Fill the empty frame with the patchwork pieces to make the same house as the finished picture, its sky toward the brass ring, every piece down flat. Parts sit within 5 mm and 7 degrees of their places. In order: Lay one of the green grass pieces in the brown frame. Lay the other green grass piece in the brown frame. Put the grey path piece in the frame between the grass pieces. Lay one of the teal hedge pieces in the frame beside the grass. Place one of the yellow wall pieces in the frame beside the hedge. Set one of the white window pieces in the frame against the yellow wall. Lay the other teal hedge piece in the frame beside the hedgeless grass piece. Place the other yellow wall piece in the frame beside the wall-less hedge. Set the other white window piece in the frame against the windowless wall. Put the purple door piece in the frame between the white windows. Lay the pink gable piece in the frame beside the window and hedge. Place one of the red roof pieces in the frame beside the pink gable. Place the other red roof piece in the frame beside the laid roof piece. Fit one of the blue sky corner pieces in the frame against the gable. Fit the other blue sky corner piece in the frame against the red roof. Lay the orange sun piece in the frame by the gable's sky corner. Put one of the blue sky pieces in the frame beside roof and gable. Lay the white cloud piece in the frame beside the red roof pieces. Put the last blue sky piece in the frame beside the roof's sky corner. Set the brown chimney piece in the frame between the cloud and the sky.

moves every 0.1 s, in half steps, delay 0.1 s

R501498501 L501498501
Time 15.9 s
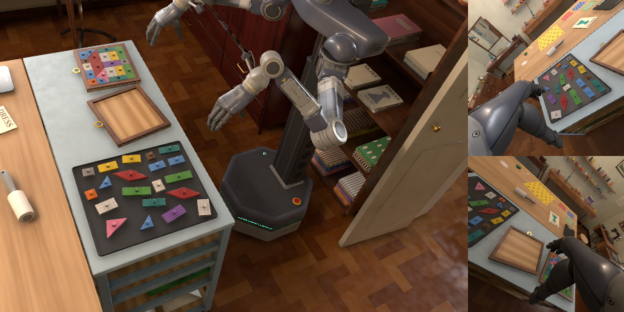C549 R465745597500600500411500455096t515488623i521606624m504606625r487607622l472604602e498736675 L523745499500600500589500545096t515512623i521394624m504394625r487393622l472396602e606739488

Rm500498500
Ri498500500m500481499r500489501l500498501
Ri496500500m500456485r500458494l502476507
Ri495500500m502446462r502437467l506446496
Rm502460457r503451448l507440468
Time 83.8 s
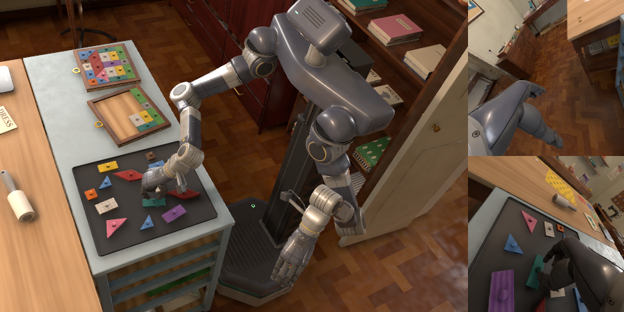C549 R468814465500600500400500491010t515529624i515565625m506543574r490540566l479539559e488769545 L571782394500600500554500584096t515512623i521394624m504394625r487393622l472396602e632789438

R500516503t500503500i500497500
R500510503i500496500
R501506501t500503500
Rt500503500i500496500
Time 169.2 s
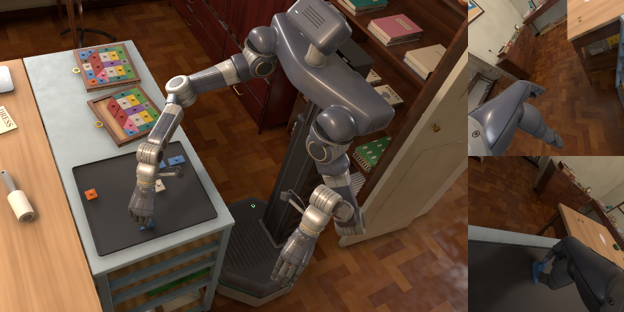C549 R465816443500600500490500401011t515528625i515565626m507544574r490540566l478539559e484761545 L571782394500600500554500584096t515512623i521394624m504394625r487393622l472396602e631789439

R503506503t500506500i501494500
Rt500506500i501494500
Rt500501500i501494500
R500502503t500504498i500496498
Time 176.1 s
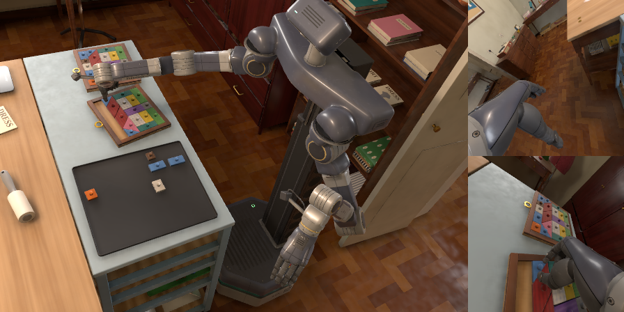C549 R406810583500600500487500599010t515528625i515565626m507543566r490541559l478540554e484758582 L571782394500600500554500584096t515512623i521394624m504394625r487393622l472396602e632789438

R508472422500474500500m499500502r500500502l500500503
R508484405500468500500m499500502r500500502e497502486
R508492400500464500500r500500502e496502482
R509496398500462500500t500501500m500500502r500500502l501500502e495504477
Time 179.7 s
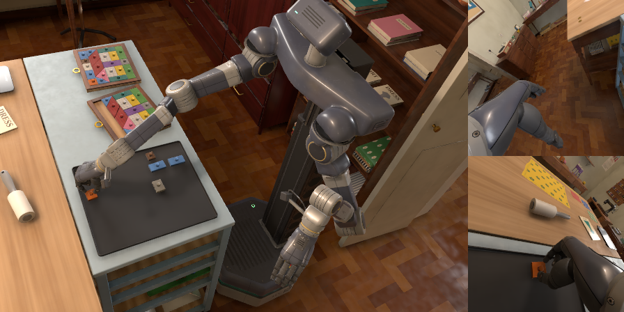C549 R414816468500600500400500502010t515529625i515566626m506543574r490540566l478539560e485755533 L571782394500600500554500584096t515512623i521394624m504394625r487393622l472396602e632789438

R501506501t500507500i501493500
Rt500506499i501493499
R501502504t500504499i500496499
Rt501507497i501492497m500500498r500500499l501501498
R501500504t501508497i501491497m500500497r500500497
R501494504t501510497i501491497m500500497l501501497
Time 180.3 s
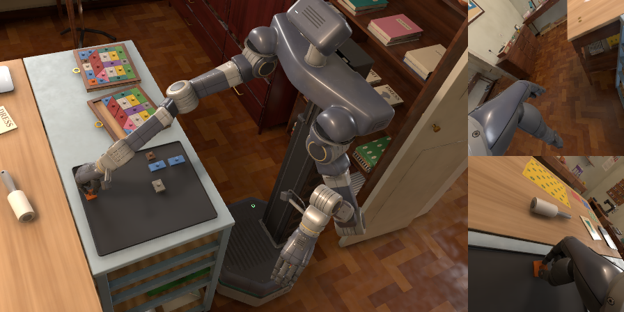C549 R413817468500600500400500502002t515534625i516559626m506543574r490540566l478539559e486755532 L571782394500600500554500584096t515512623i521394624m504394625r487393622l472396602e632789438

R503482506m500500497r500500497
R504466513t501509498m500500497r500500497l500500498
R507458524499498501500m500500497l500500498e481492544
R511456551m500500497r500500497l500500498
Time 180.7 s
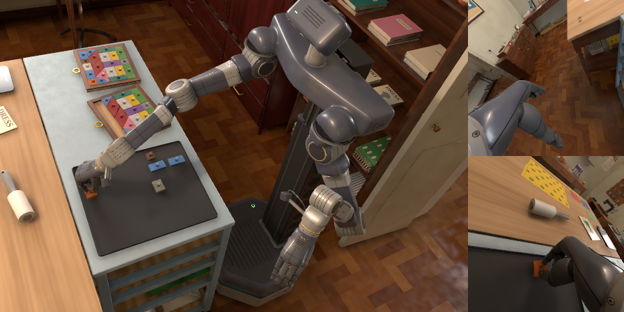C549 R414814469500600500400500502001t515535625i516559626m506543570r490540562l479540556e485755535 L571782394500600500554500584096t515512623i521394624m504394625r487393622l472396602e632789438

R516460574500496500500
R520474592m500500497r500501498l501501498
R522486602500496497500
R523494606500496497500e512526606
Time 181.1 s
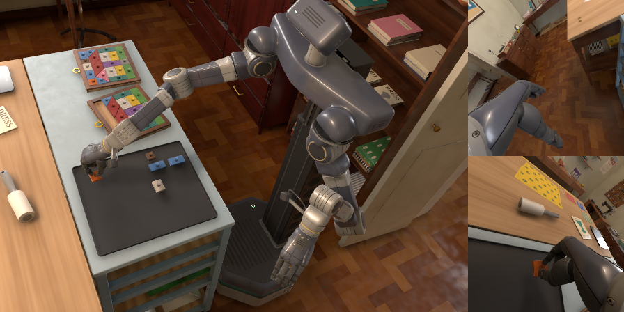C549 R417806483499600500400499499001t515535625i516559626m507544566r490540559l479540554e481758554 L571782394500600500554500584096t515512623i521394624m504394625r487393622l472396602e632789439

R524498608500496500500m500501499r500501499l500500499e520524603
R523500606500496500500e529524598
R523500606501496499500e537522592
R523500606501496499500e543520587
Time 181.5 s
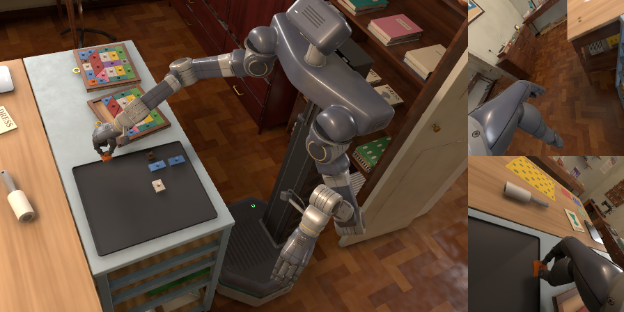C549 R422805506499600500400499496002t515535625i516559626m507544565r490541558l479541552e486763577 L571782394500600500554500584096t515512623i521394624m504394625r487393622l472396602e632789438

R523500603501496499500e549518584
R522504596499496499500e550516571
R519506582499496499500e548512560
R515510564
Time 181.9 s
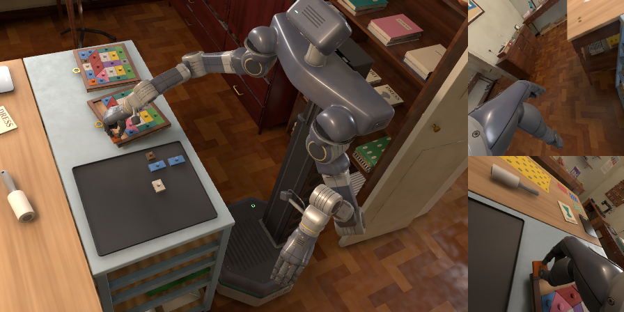C549 R427806528500600500400500493002t515535625i516559626m507545565r490542558l478541552e497768596 L571782394500600500554500584096t515512623i521394624m504394625r487393622l472396602e631789438

R511512545
R507512527501498499500
R504510513
R501506504
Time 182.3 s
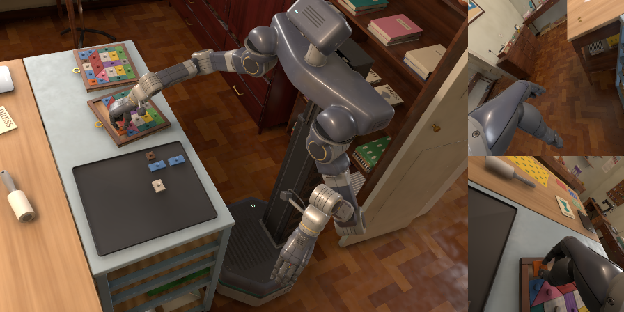C549 R429808539500600500400500492002t515535625i516559626m507545565r490542558l478541552e504770603 L571782394500600500554500584096t515512623i521394624m504394625r487393622l472396602e631789438

hold
hold
hold
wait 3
R503508500
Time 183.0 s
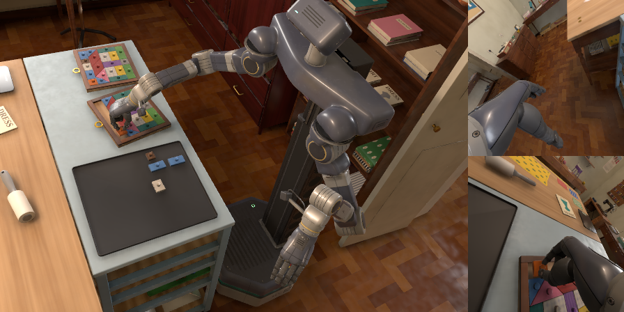C549 R429809539501600500400501492002t515535625i516559626m507545565r490542558l478541552e504770603 L571782394500600500554500584096t515512623i521394624m504394625r487393622l472396602e631789438

R503516500499502501500
R503516500
R501510501
R501510501
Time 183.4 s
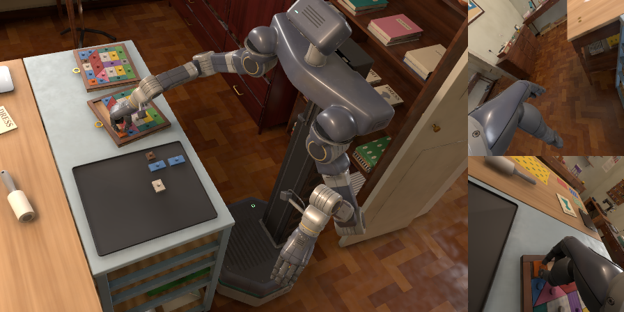C549 R429812539500600499400500492002t515535625i516559626m507545565r490542558l478541552e505772602 L571782394500600500554500584096t515512623i521394624m504394625r487393622l472396602e631789438

R501510501
R501510501
R501508501
R504504499
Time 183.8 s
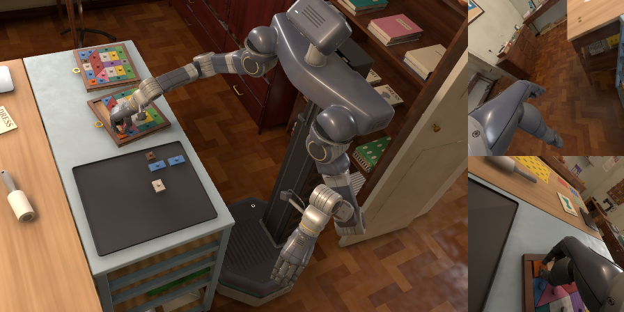C549 R429815539500600499400500492002t515535625i516559626m507545565r490542558l478541552e506773602 L571782394500600500554500584096t515512623i521394624m504394625r487393622l472396602e631789438

R504502496
R504500496
hold
R503500500
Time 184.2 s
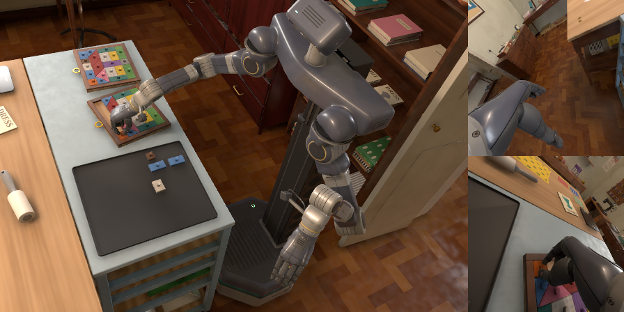C549 R429815538500600499400500492002t515535625i516559626m507545565r490542558l478541552e506774601 L571782394500600500554500584096t515512623i521394624m504394625r487393622l472396602e631789438

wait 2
Rt501507498i501493498
R503498500t500502499i500498499
Rt500499500i500501500
R501496501t500498500i500502500
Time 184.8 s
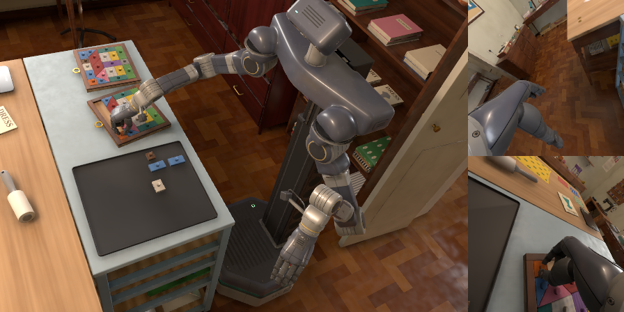C549 R429815538500600499400500492002t515535625i516560626m507545565r490542558l478541552e506774601 L571782394500600500554500584096t515512623i521394624m504394625r487393622l472396602e631789438

R503490500t500496500i499503500
R504482499t500495500i499504500
R513470493501494501500t501495500m500500502r500500503l500499503e493486507
R524464487501488501500t501497500m500497504r500500504l500499504e494482511
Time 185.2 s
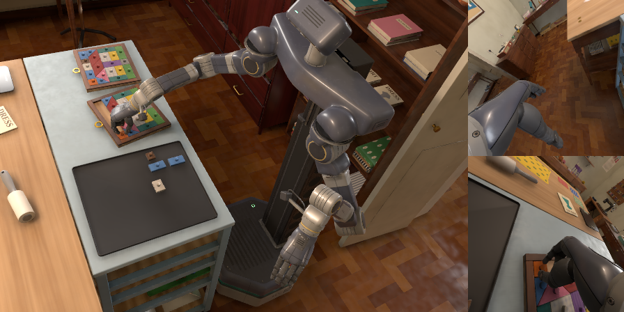C549 R430814538500600499400500492008t514531625i515563626m507545565r490542558l478541552e506773602 L571782394500600500554500584096t515512623i521394624m504394625r487393622l472396602e631789438

R547466476500482500500m500498505r500499503l500499503
R567472468500474500500m500499504r500500502l500500502
R582482461501468499500r500500502l500500502
R591490458501464499500t500501500m500500502r500500502e518504516
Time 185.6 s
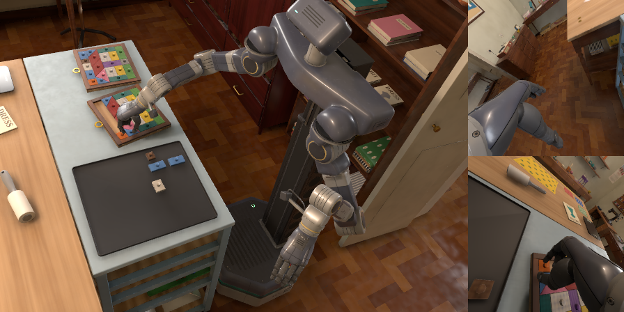C549 R439807533499600500402499479011t515528625i515565626m507542570r490541562l478540556e507771604 L571782394500600500554500584096t515512623i521394624m504394625r487393622l472396602e631789439

R595496457499464499500m500500502r500500502l501500502e521504516
R597500458499464499500m499500502r500500502e521506513
R598502460500464500500m499500502e520506509
R597504464500466500500m500501502r500499501l500499501e517506509
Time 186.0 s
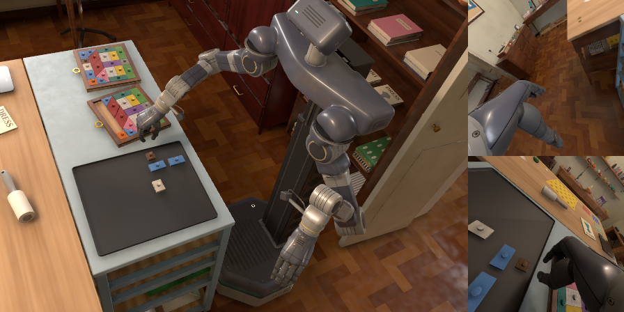C549 R459805524500600500412500453010t515529625i515565626m507542572r490541564l479540558e512773607 L571782394500600500554500584096t515512623i521394624m504394625r487393622l472396602e631789438

R589508468499468499500r500499501
R578514474500474497500m500501501l500500501
R560518481499480499500
R541522488500486500500
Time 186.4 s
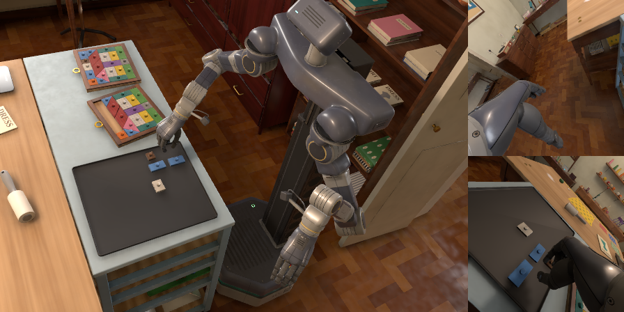C549 R478807516500600500425500434010t515529625i515565626m507543574r490540566l478539560e515774609 L571782394500600500554500584096t515512623i521394624m504394625r487393622l472396602e631789438

R523520495
R509514497500498500500
R501508501
hold
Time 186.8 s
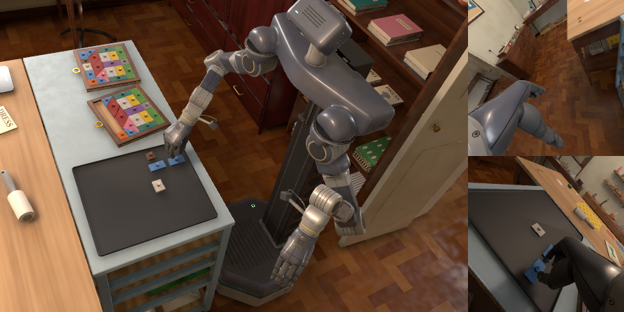C549 R484812514500600500429500429010t515529625i515565626m506543574r490540566l479539560e518776609 L571782394500600500554500584096t515512623i521394624m504394625r487393622l472396602e631789438

hold
hold
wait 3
R501512499
R501524499
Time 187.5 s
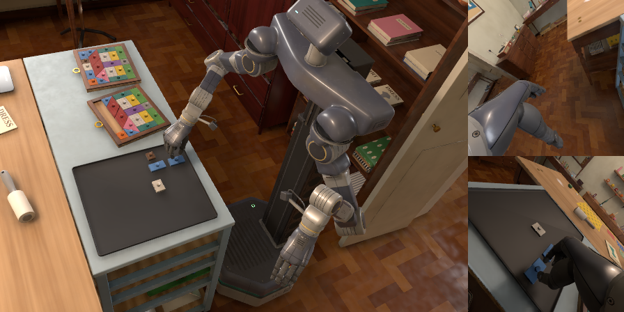C549 R484812515500600500429500429010t515529625i515565626m506543574r490540566l479539560e518776609 L571782394500600500554500584096t515512623i521394624m504394625r487393622l472396602e631789438

R501524501
R501518501t500505500i501493500
R501512501t500506500
R501506501t500506500i501492500
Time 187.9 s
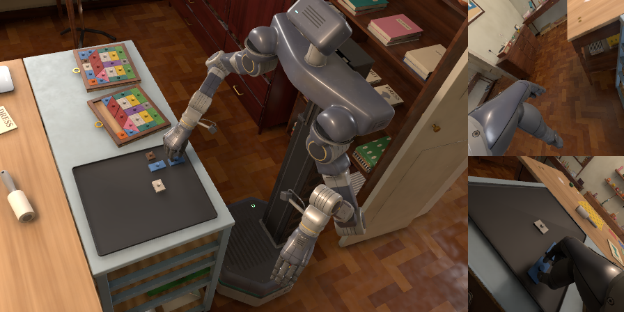C549 R484817514500600500429500429008t515530625i515564626m506543574r490540566l479539560e520777609 L571782394500600500554500584096t515512623i521394624m504394625r487393622l472396602e631789438

Rt500501499i501492499
Rt500500499i501491499
Rt500506498i501493498l500500499
Rt501512497i502491496m500500497r500500497l500500497
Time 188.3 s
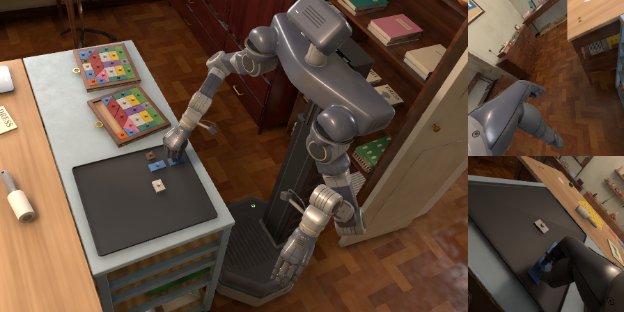C549 R484817514499600500429499429003t515532625i516557627m506543574r490540566l479539560e520777609 L571782394500600500554500584096t515512623i521394624m504394625r487393622l472396602e631789438

R503494503i501493497l501500497
R501484504t501511498m500500497r500500497
R494470506500504500500m500500497r500500497l501501498
R484460510500512500500i502490497m500500497l500500498
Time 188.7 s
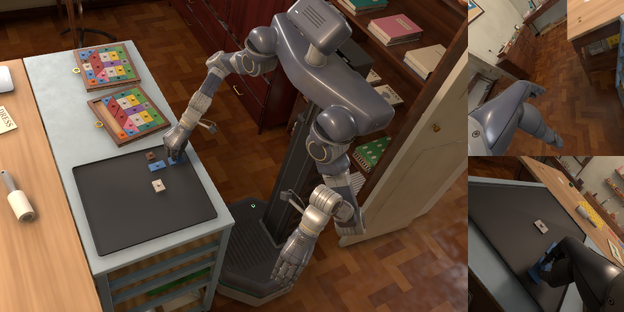C549 R484816514500600500429500429002t515534625i516558626m506543571r490540563l479539557e520777609 L571782394500600500554500584096t515512623i521394624m504394625r487393622l472396602e631789438

R466458519500524500500m500500497r500500497l500500498
R445460529500534500500m500500497l500500498
R429472539500542500500e483498489
R425484543500548500500m500501498r500501498l500501498e485500487
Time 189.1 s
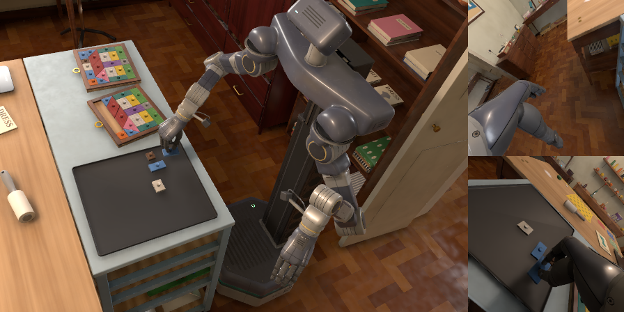C549 R476807518500600500419500442002t515534625i516558627m506544567r490540560l479540554e517777608 L571782394500600500554500584096t515512623i521394624m504394625r487393622l472396602e631789438

R422494546500550500500e485504484
R422498543500550500500e482504481
R422498543501550501500m500500499r499502499e476502479
R423498545501550501500e473498479
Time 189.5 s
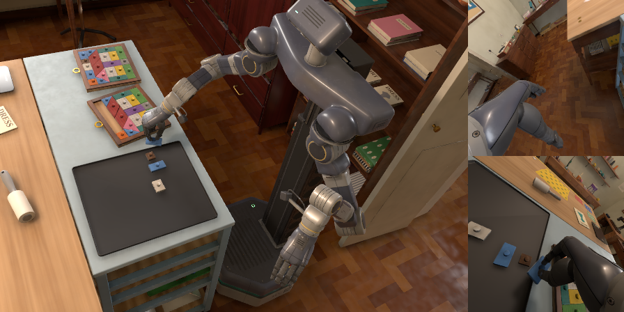C549 R459805528501600500403500475002t515534625i516558627m506545565r491541558l479541552e513777604 L571782394500600500554500584096t515512623i521394624m504394625r487393622l472396602e631789438

R423500545501550501500e469494477
R423500545501550501500e466490477
R426500545500550500500e463488474
R427500543499548501500e463486471
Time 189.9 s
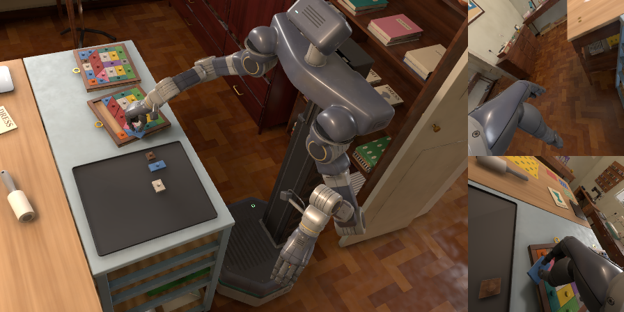C549 R442806537500600500401500513002t515534625i516558627m506544565r490542557l478541552e507776599 L571782394500600500554500584096t515512623i521394624m504394625r487393622l472396602e631789438

R433502540500544503500e465486473
R442506538501540501500e468486473
R453508529501532501500e475488477
R467510521501522501500
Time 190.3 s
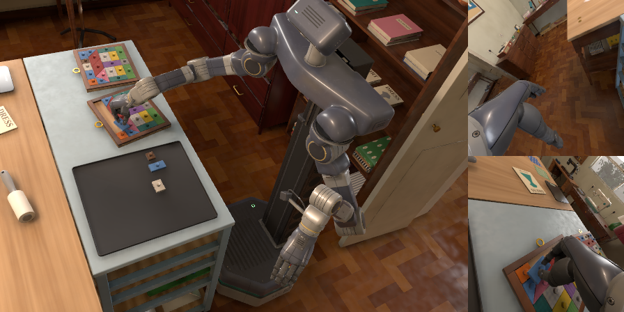C549 R427807546500600500411501546002t515534625i516558627m506544565r490542557l478541552e499773594 L571782394500600500554500584096t515512623i521394624m504394625r487393622l472396602e632789438

R481512513500514500500
R494510506
R500506503
R501502501501500501500
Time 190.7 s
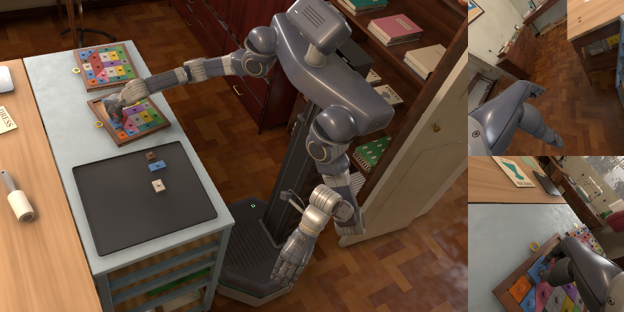C549 R421809549501600500417501556002t515534625i516558627m506544565r490542557l478541552e497772591 L571782394500600500554500584096t515512623i521394624m504394625r487393622l472396602e631789438

hold
hold
hold
hold
hold
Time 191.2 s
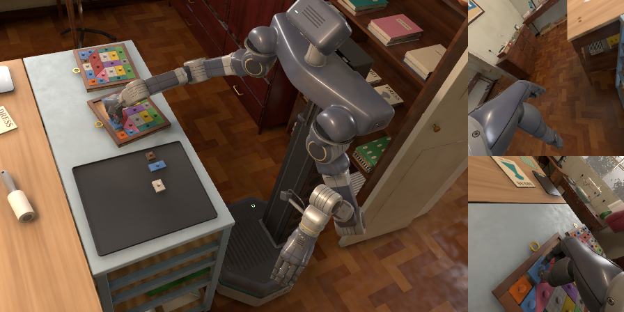C549 R421809549500600500417500556002t515534625i516558627m506544565r490542557l478541552e497772591 L571782394500600500554500584096t515512623i521394624m504394625r487393622l472396602e631789438

hold
R503506500499502501500
R503514500
R501514501500502500500
R501510501t502509497l500501500
R501510501
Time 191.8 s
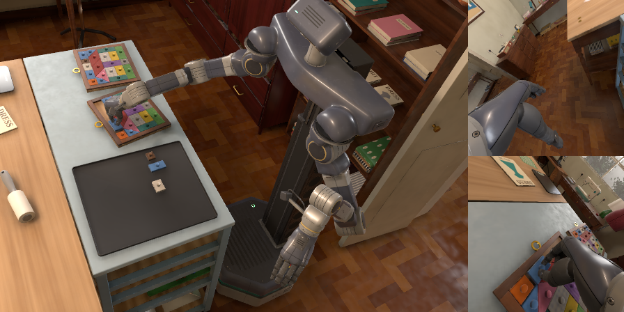C549 R421812549500600500418500557002t515534625i516558627m506544565r490542557l478541552e498773590 L571782394500600500554500584096t515512623i521394624m504394625r487393622l472396602e632789438

R503510500
R503510500
R503508500
R503504497
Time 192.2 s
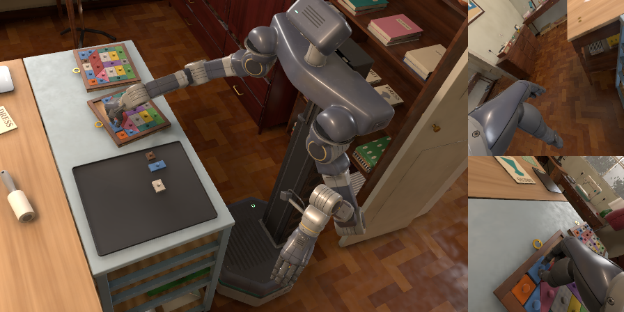C549 R421814549500600500418500557002t516534625i516558627m506544565r490542557l478542552e498774590 L571782394500600500554500584096t515512623i521394624m504394625r487393622l472396602e631789438

R504502496
hold
R504500499
hold
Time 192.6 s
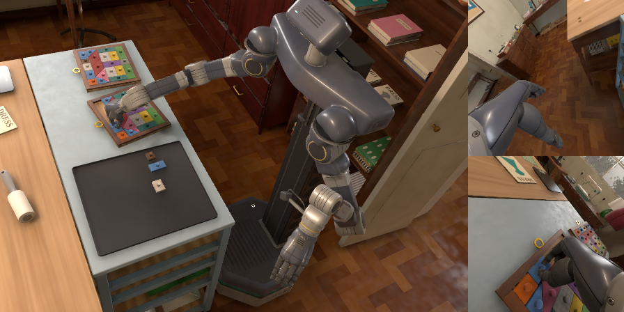C549 R422815549500600500418500557002t516534624i516558627m506544565r490543557l478542552e499775590 L571782394500600500554500584096t515512623i521394624m504394625r487393622l472396602e631789438

hold
Rt501504499i501495498
R503498500t500499500i500499500
Rt500498500i500501500
R503496500t500497500i500502500
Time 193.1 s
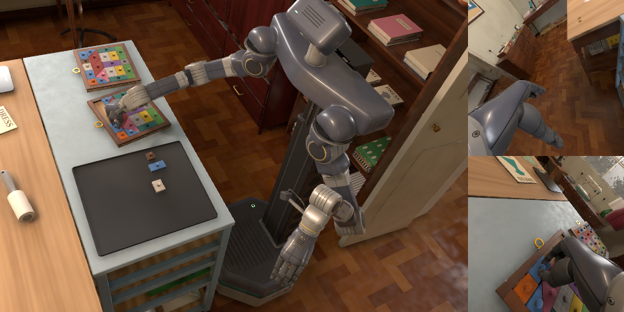C549 R422815548500600500418500557003t516534624i516560627m506544565r490542557l478542552e499775590 L571782394500600500554500584096t515512623i521394624m504394625r487393622l472396602e631789438

R503490500t500496500i499503499
R503482497t500494500i499508499m500500502r500500502l500500501
R510472490500496500500t500497500i499506499m500501504r500498503l501498503
R519464479500492500500i499503499m500501504r500497504l500499502e490488501
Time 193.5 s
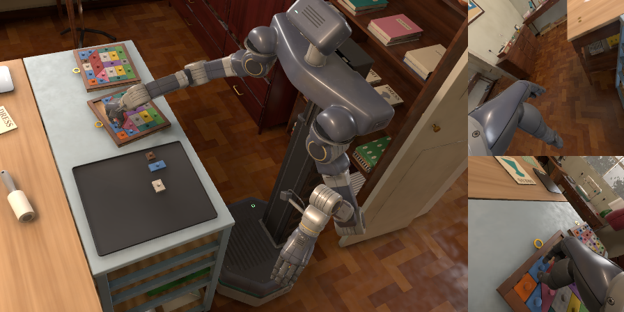C549 R422813548500600500418500557011t516528624i516565626m506544566r490542558l478542553e498774590 L571782394500600500554500584096t515512623i521394624m504394625r487393622l472396602e631789438

R531466461500488500500i500499500m500501504r500499503l501498503e490490498
R546472441500482500500i500498500m500498505r500500502l501498503e493498490
R556482428500478500500t499501500m500498504r500500502l501499503e496504484
R560490421500476500500m500499503r500500502e496506479
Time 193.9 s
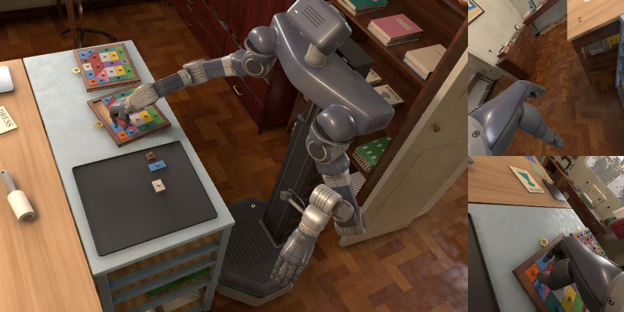C549 R430806537499600500412500547012t516528624i515566626m506544572r490540562l479539557e497773589 L571782394500600500554500584096t515512623i521394624m504394625r487393622l472396602e632789438

R562496420500476500500r500500502l500500502e495508474
R563498419500476500500m500500501r500500502e493508470
R563500419499476499500r500500502e490506467
R562500420499474499500e489504463
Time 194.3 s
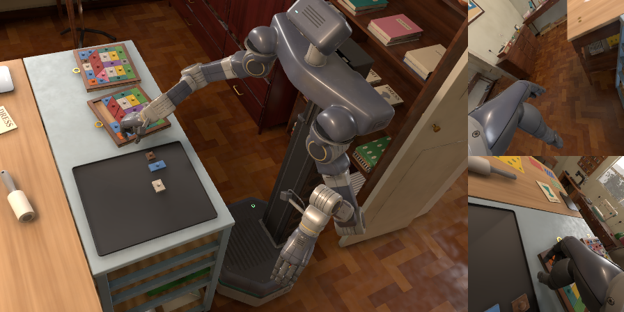C549 R443805519499600500405499530010t515529624i515566626m507543574r490540565l478539559e496775584 L571782394500600500554500584096t515512623i521394624m504394625r487393622l472396602e631789438

R563500421500474500500e489504460
R563498421500476500500e489500455
R563500419499476499500e488500450
R560504421499476499500e489500449
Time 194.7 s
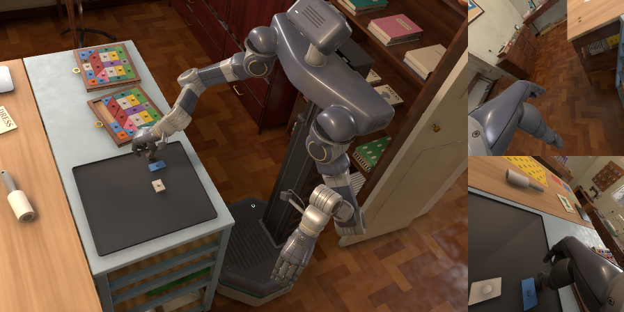C549 R457805501499600500401499512010t515529624i515566626m507543574r490540566l478539559e493775575 L571782394500600500554500584096t515512623i521394624m504394625r487393622l472396602e631789438

R556508428500478500500e493500453
R547514440500480500500e498500458
R536520456500486500500
R524522471499490499500
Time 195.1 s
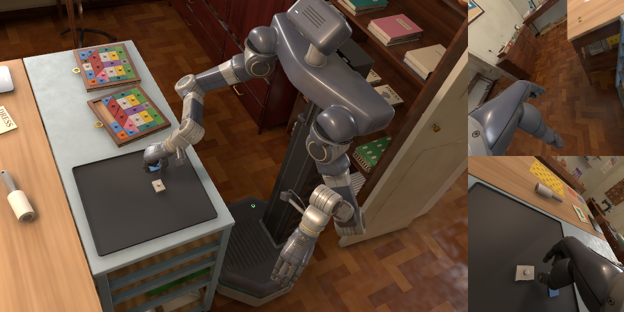C549 R468808486500600501400500496010t515529624i515566626m507543574r490540566l478539559e492775565 L571782394500600500554500584096t515512623i521394624m504394625r487393622l472396602e631789438

R513518485
R506514497
hold
hold
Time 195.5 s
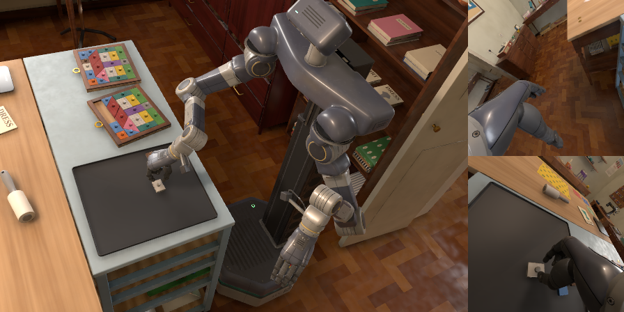C549 R470812483500600500400500493010t515529624i515566626m507543574r490540566l478539559e493777562 L571782394500600500554500584096t515512623i521394624m504394625r487393622l472396602e631789438

hold
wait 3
R499514501
R499526501
R501526501
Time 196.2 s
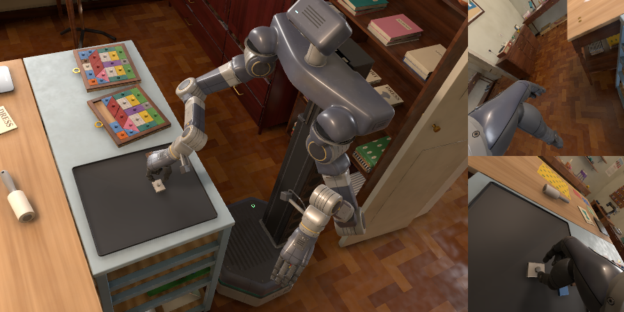C549 R470813483500600500400500493010t515529624i515566626m507543574r490540566l478539559e493777562 L571782394500600500554500584096t515512623i521394624m504394625r487393622l472396602e631789438

R501518501t500504500i500495500
R500510503t500505500i500494500
R500506503t500505500i500494500
Rt500505500i501493500
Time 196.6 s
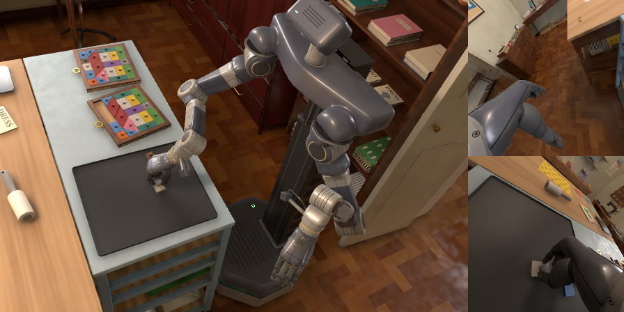C549 R470817483500600500400500493006t515532624i515562626m507543574r490540566l478539559e495779563 L571782394500600500554500584096t515512623i521394624m504394625r487393622l472396602e631789438

Rt500499500i501493500
R503502503500498500500i501492499
Rt500504499i501494498
R503494503t501511497i501492497m500500498r500500499l500501499
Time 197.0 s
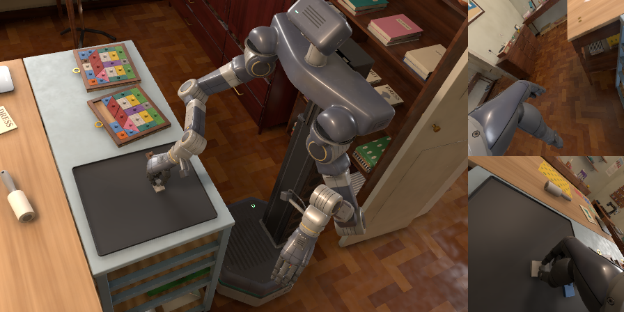C549 R470817483500600500400500493004t515531625i516558627m507543574r490540566l478539559e495779563 L571782394500600500554500584096t515512623i521394624m504394625r487393622l472396602e631789438

R501484504t501513497m500500497r500500497l501500497e490490498
R496470510i501492497m500500497l501501497e486484503
R489458520t501509498i502491497m500500497r500500497
R473456541500498500500i502490497m500500497r500500497l501501498
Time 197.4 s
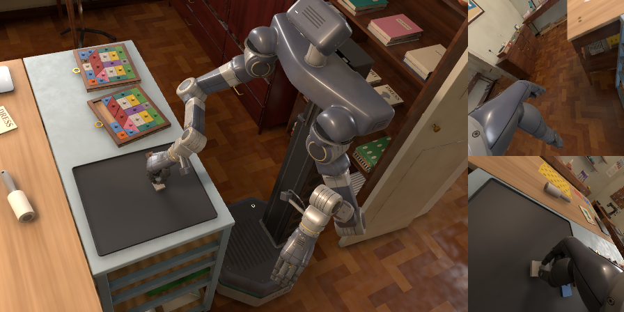C549 R470814484500600500400500492001t515534625i516558626m507543571r490540563l479539557e493777564 L571782394500600500554500584096t515512623i521394624m504394625r487393622l472396602e632789438

R457460559
R447472574500496500500m500500497r500500497l500500498e504488569
R441484583500494500500e511488579
R437494587500496500500i501491497m500500497r500501498l500501498e519492579
